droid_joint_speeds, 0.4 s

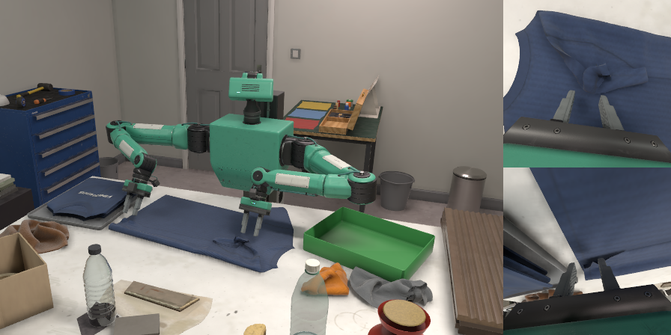R joints 90 82 -97 139 -126 71 -112, 475 -355 841, 53 -5 -84, 9 100 0, 38. L joints 91 48 -96 142 -120 86 -89, 441 157 847, 44 -4 -90, -8 -100 0, 43. Torso joints 495. Base. Camera 1881 745 1687, -87 -35 -35, -38 92 2

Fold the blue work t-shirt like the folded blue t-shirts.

[0.35, -0.06, 0.09, -0.10, 0.74, 0.36, -0.23, 0.68, 0.23, -0.01, 0.21, -0.09, 0.67, 0.09, -0.15, 0.64, 0.003, 0.000, 0.000, 0.000]
